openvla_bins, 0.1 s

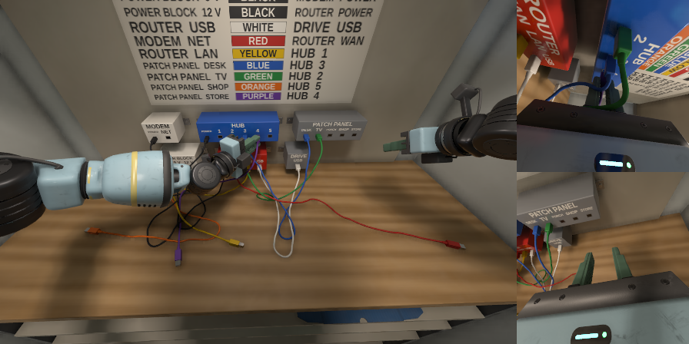R 350 -63 468, -8 -1 100, 100 -5 8, 34. L -9 -94 571, 60 -53 60, -3 -76 -65, 12. Base. Head 0 40. Camera 476, 0 -77 -64

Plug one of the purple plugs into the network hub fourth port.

128 128 128 128 128 128 78 128 128 128 128 128 128 0 128 128 128 128 128
